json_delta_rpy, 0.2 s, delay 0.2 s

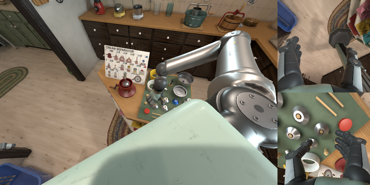R 350 -307 87, -1 0 -100, 5 100 0, 64, tips 0 -41 145, 23 39 146, 0 40 147, -23 40 147. L 348 438 365, 0 0 -100, 0 -100 0, 126, tips 0 76 145, 23 -74 147, 0 -74 147, -23 -74 147. Base. Head -29 57. Camera 115 -34 742, 47 -26 -84, -48 -88 0

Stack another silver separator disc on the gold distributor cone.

{"right": {"position": {"x": -0.3, "y": -0.2, "z": -0.5}}}
